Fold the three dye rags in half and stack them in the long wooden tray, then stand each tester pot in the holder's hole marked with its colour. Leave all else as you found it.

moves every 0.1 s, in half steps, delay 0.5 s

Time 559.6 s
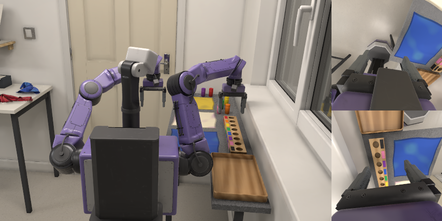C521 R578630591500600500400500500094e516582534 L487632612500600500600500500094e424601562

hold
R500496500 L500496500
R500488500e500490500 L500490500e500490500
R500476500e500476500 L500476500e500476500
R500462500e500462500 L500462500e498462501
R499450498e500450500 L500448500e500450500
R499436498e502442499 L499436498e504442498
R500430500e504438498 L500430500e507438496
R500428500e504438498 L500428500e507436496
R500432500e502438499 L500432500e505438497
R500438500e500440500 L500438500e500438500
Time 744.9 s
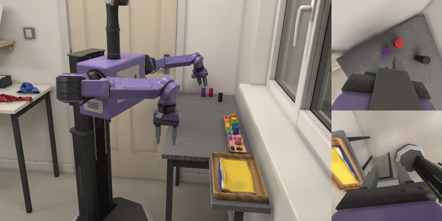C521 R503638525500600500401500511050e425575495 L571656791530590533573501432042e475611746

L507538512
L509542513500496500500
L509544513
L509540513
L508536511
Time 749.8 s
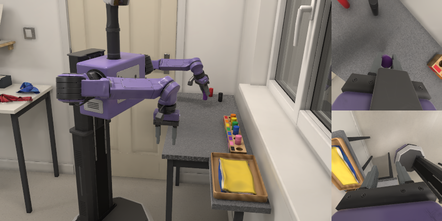C521 R503638525500600500401500511050e425575495 L569654725540590518541500409029e468611746

L488498349500530500500
L488500349500530500500
L491500350498528501500
L493502349498528501500
L495500350497528499500
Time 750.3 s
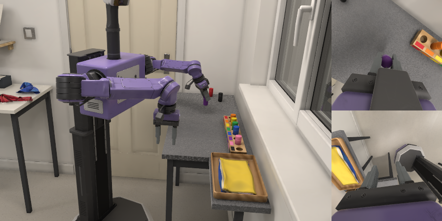C521 R503638525500600500401500511050e425575495 L566653700543590511525500403029e478608746

L500502350499528498500
L504502349499528498500
L510502351500526500500
L517502352498526501500
L526500351498524501500
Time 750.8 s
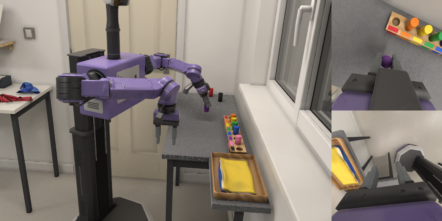C521 R503638525500600500401500511050e425575495 L565653672544590503507500400029e498602742

L534500354498522501500
L545500357497520499500
L559500363497516499500
L572500369497512499500
L588502381e556494381
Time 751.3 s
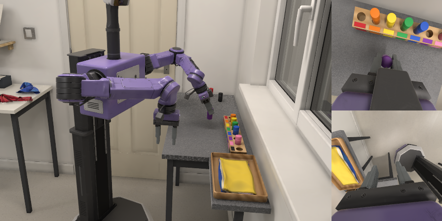C521 R503638525500600500401500511050e425575495 L567654645544590496490501400029e522591727

L599506393e547506386
L602514412499502498500e537518400
L599520430499502498500
L574526453
L550528470
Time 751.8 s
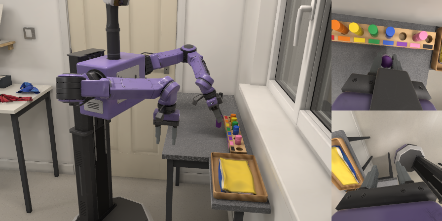C521 R503638525500600500401500511050e425575495 L577655620543590492481500402029e537585704

L526522486
hold
hold
hold
hold
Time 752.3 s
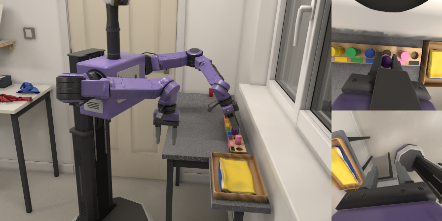C521 R503638525500600500401500511050e425575495 L593659606543590491479500402029e542588688

hold
L501502502
L504504503
L504506503
L503508501
L500510500
L500510500
L500512500
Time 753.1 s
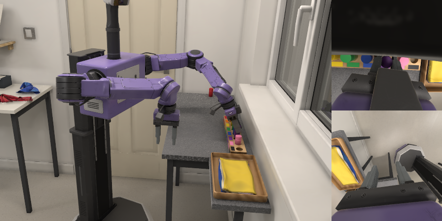C521 R503638525500600500401500511050e425575495 L595660606543590491479500402029e543589687

L500512500
L500512500
L500512500
L498512501
L498514501
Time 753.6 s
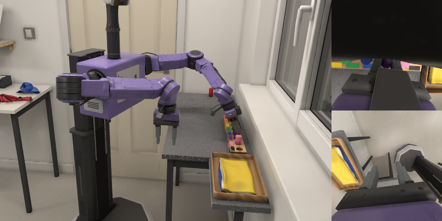C521 R503638525500600500401500511050e425575495 L595662606543590491479500402029e543590687

L498514501
L500514500
L500512500
L500512500
L500512500
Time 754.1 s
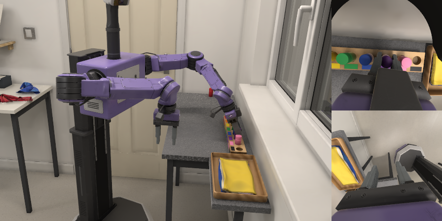C521 R503638525500600500401500511050e425575495 L595664606543590491479500402029e543591686

L500514500
hold
L500500500
hold
hold
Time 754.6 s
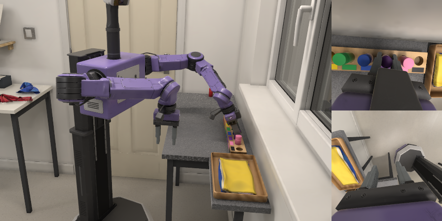C521 R503638525500600500401500511050e425575495 L595667606543590491479500402029e543592686

hold
hold
hold
L500500500500500500510
hold
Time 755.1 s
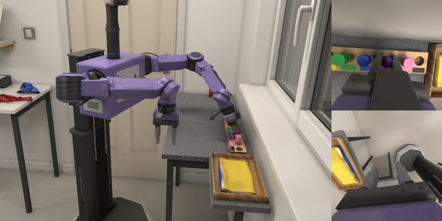C521 R503638525500600500401500511050e425575495 L595667606543590491479500402029e543592686

hold
hold
L494490501
L489476504
L477452508
L468434520500498500500
